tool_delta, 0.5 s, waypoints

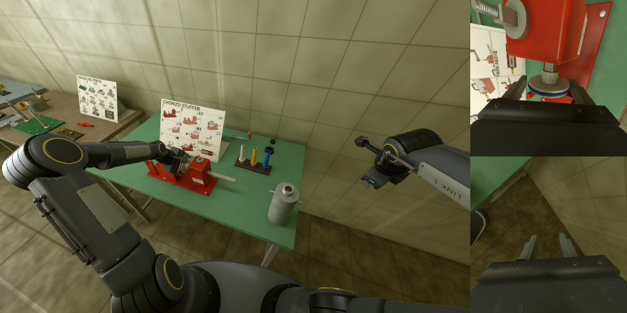R 451 440 321, 34 90 28, 74 -44 52, 44. L -256 633 546, 25 88 41, -31 48 -82, 88. Base. Head 8 46. Camera 733, 0 72 69, 100 0 0

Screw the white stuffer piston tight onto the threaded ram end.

R500500500 L500500500504501500477 B500500500
